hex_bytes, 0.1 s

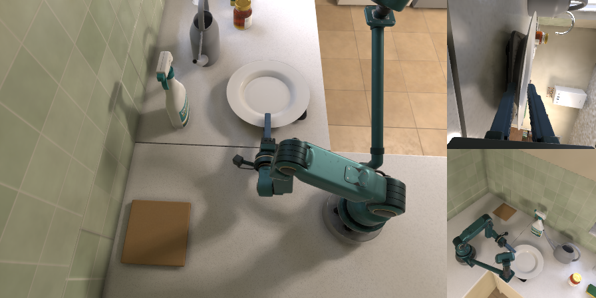R 113 751 443, 10 17 98, 2 -99 17, 19. Camera 793, -3 91 42, 100 3 0

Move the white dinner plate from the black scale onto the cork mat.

800800800800800800B08
